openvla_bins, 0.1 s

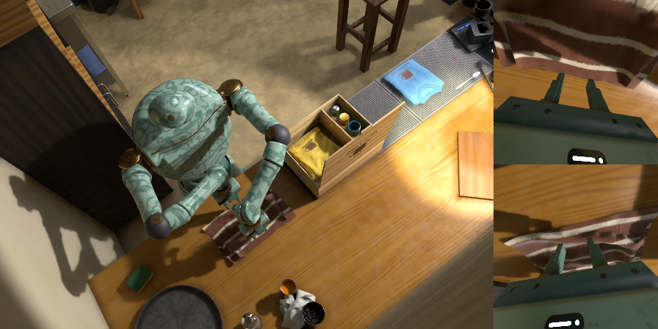R -57 161 1714, 26 56 78, 79 -59 16, 42. L 48 271 1645, 21 49 84, 79 -60 15, 42. Base. Camera 1650, -15 -43 -89

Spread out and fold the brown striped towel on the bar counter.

130 132 135 128 128 128 96 129 131 135 128 128 128 98 128 128 128
